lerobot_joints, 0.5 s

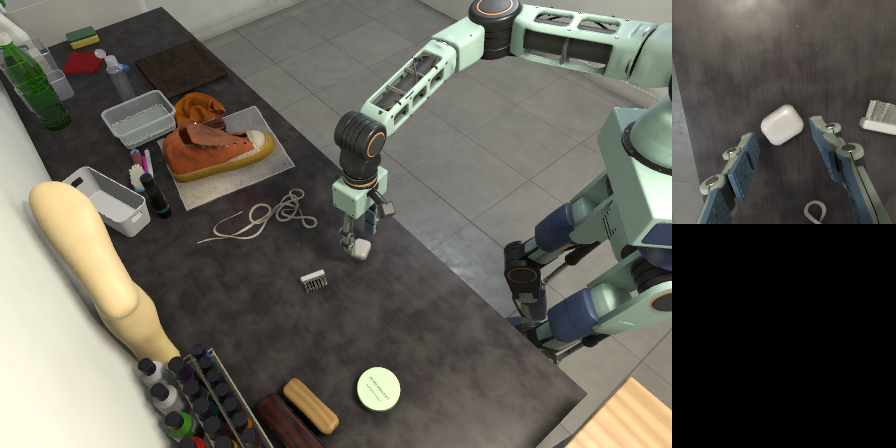R joints 36 96 82 91 -96 82 89, 560 84 815, 0 0 -100, 55 84 0, 58. Torso joints 412. Camera 503 661 1606, 11 -60 -79, -99 -14 -4
{"j1.pos": 36.2, "j2.pos": 95.6, "j3.pos": 82.0, "j4.pos": 91.3, "j5.pos": -95.7, "j6.pos": 82.1, "j7.pos": 89.2, "grip.pos": 42, "t1.pos": 411.7}

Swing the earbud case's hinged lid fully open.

{"j1.pos": 36.4, "j2.pos": 97.3, "j3.pos": 83.2, "j4.pos": 91.2, "j5.pos": -97.5, "j6.pos": 83.3, "j7.pos": 145.4, "grip.pos": 42, "t1.pos": 411.1}
